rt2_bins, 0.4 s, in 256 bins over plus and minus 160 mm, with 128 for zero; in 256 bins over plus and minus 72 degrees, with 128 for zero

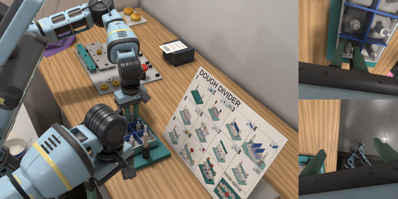R 468 -363 1058, 0 0 -100, -64 -77 0, 110. L 484 108 889, 0 0 -100, -87 -49 0, 22. Base. Camera 577 -953 1789, -2 79 -61, 100 2 -1

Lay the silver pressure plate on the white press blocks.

0 128 128 128 128 128 128 0 128 128 190 128 128 128 204 128 128 128
